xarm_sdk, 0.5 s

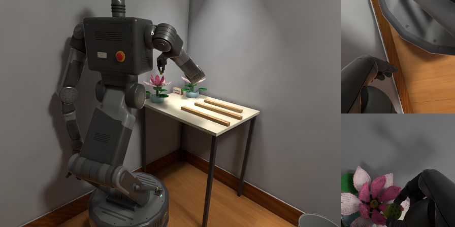R 458 -14 1001, 0 -1 -100, 57 82 -1, 12, tips 15 27 124, 16 64 125, 6 45 63, -10 43 56, -22 41 51. L -154 289 415, -67 10 -73, -74 -3 67, 96, tips 15 12 123, 21 -106 124, 4 -106 125, -13 -107 122, -28 -104 102. Base. Camera -910 -615 1256, 87 33 -36, 37 -93 3
right.set_servo_cartesian([457.5, -13.6, 1001.2, -179.4, 0.5, 145.5])
right.set_gripper_position(105)
right.move_thumb(15.4, 27.4, 124.4)
right.move_index(15.6, 63.7, 124.9)
right.move_middle(6.1, 44.9, 62.7)
right.move_ring(-9.9, 43.0, 55.7)
right.move_little(-21.7, 41.3, 51.3)
left.set_servo_cartesian([-154.1, 289.0, 415.3, 137.6, 5.3, -92.5])
left.set_gripper_position(850)
left.move_thumb(15.1, 12.0, 123.1)
left.move_index(21.1, -105.7, 124.2)
left.move_middle(4.0, -106.2, 125.3)
left.move_ring(-12.5, -106.9, 121.5)
left.move_little(-28.1, -104.4, 102.2)
base.move(0.0, 0.0, 0.0)

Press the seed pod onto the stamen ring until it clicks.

right.set_servo_cartesian([466.1, 22.8, 949.4, -179.9, 0.6, 145.3])
right.set_gripper_position(0)
right.move_thumb(17.0, 41.7, 120.2)
right.move_index(17.5, 50.5, 120.9)
right.move_middle(6.0, 44.4, 62.9)
right.move_ring(-10.2, 42.5, 55.8)
right.move_little(-21.0, 40.5, 51.9)
left.set_servo_cartesian([-153.8, 289.0, 415.2, 137.6, 5.4, -92.5])
base.move(0.1, 0.1, 0.0)
